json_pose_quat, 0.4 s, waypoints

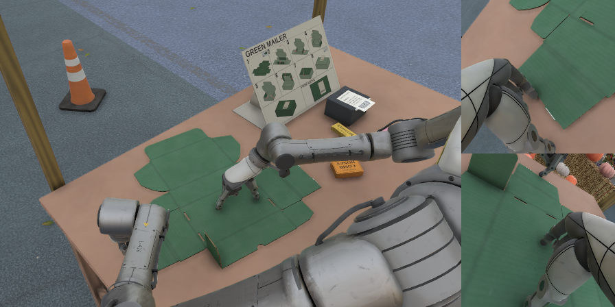R 594 -12 15, 1 0 -100, 46 89 1, 71, tips 9 -9 133, 16 110 135, 6 47 80, -11 44 72. L 618 312 29, -29 9 -95, -89 35 30, 49, tips 11 -6 134, 14 -95 136, 7 -47 81, -11 -43 71. Base. Camera 24 558 938, 54 -51 -67, -69 -73 0
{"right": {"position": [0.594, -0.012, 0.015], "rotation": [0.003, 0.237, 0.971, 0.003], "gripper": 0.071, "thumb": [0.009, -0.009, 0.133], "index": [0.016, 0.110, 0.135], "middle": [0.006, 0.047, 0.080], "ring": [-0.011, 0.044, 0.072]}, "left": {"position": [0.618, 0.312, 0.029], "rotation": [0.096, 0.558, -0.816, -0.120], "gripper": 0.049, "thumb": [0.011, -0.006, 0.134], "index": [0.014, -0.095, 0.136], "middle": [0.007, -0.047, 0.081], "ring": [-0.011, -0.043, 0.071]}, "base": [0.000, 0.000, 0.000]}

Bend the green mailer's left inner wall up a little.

{"right": {"position": [0.593, -0.014, 0.003], "rotation": [-0.002, 0.237, 0.971, -0.007], "gripper": 0.056, "thumb": [0.011, 0.005, 0.136], "index": [0.017, 0.097, 0.137], "ring": [-0.011, 0.044, 0.071]}, "left": {"position": [0.617, 0.314, 0.025], "rotation": [0.176, 0.538, -0.823, -0.045], "gripper": 0.051, "index": [0.019, -0.099, 0.135]}, "base": [0.000, 0.000, -0.001]}
